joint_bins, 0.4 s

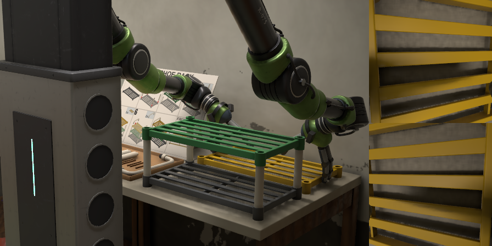R joints 4 31 44 64 -82 64, 666 -111 53, 19 38 -91, 9 -93 -37, 126, tips 0 -75 145, 12 73 147, -12 73 147. L joints 8 31 45 63 -84 63, 663 150 52, 19 -37 -91, -7 -93 37, 126, tips 0 75 145, 12 -74 147, -12 -74 147. Torso joints 672. Base. Camera -778 -906 541, 73 64 -22, 66 -75 1

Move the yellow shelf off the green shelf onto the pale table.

133 128 129 127 124 127 237 128 139 128 128 137 125 128 137 125 133 129 128 127 123 127 240 128 118 128 128 118 125 128 119 125 128 128 128 128
